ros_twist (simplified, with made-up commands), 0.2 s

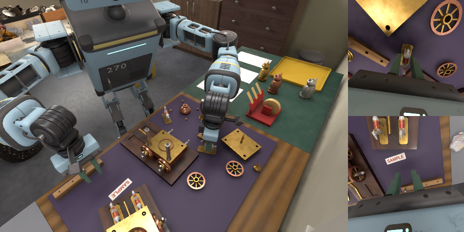R 552 -293 884, 11 7 -99, 23 -97 -4, 29. L 615 111 811, 0 0 -100, 68 -73 0, 26. Base. Camera 929 -213 1399, -62 35 -70, 52 86 -3

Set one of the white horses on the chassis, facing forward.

right_twist: {linear: {x: 0.000, y: 0.000, z: 0.000}, angular: {x: 0.00, y: 0.00, z: 0.00}}
right_gripper: {position: 0.029}
left_twist: {linear: {x: 0.000, y: 0.000, z: 0.000}, angular: {x: 0.00, y: 0.00, z: 0.00}}
left_gripper: {position: 0.001}
cmd_vel: {linear: {x: 0.000, y: 0.000}, angular: {z: 0.00}}
